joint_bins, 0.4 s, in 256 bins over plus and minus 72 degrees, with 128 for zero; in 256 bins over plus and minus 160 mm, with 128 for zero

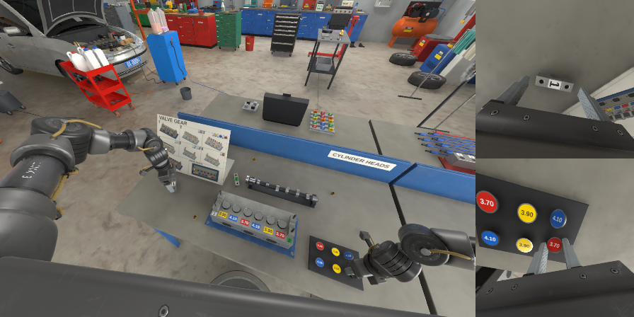R joints 65 69 -121 124 -45 -35 -60, 250 -409 23, 0 0 -100, 24 -97 0, 30. L joints 82 39 -122 74 -52 3 60, 544 398 40, 0 0 -100, 93 37 0, 96. Torso joints 910. Base. Camera 128 8 737, 66 7 -75, 11 -99 0

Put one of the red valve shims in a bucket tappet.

137 126 131 137 112 130 157 64 128 128 128 128 128 128 128 223 128 128 128 128
